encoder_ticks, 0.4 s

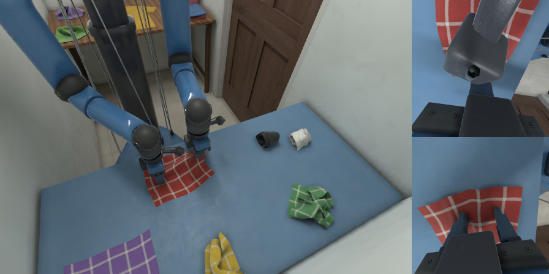R joints -36 9 83 0 -93 125, 409 28 763, -1 0 -100, -100 -2 1, 54. L joints -5 -4 108 0 -104 -80, 403 185 814, -1 0 -100, -100 -7 1, 2. Torso joints 700. Base. Camera 786 62 1444, -57 22 -79, 33 94 2
1633,2148,2997,2050,994,3472,54,1986,1997,3276,2048,865,1132,2,700,0,0,2048

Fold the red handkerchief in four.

1633,2146,2997,2047,1000,3477,44,1986,1998,3275,2048,864,1132,4,699,0,0,2048
